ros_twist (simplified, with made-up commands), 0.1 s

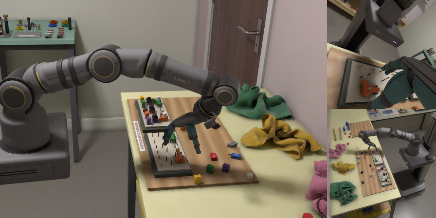R 483 -149 79, 0 0 -100, -77 64 0, 81, tips 13 -10 103, 18 89 104, 3 89 105. Base. Camera 169 -1134 676, 23 88 -43, 97 -23 4

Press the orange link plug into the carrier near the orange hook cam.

twist: {linear: {x: 0.025, y: 0.072, z: 0.023}, angular: {x: 0.00, y: 0.00, z: -0.26}}
gripper: {position: 0.064}
thumb: {thumb_x: 0.000, thumb_y: 0.044, thumb_z: 0.001}
index: {index_x: 0.000, index_y: -0.032, index_z: -0.001}
middle: {middle_x: 0.000, middle_y: -0.033, middle_z: 0.003}
cmd_vel: {linear: {x: 0.000, y: 0.000}, angular: {z: 0.00}}
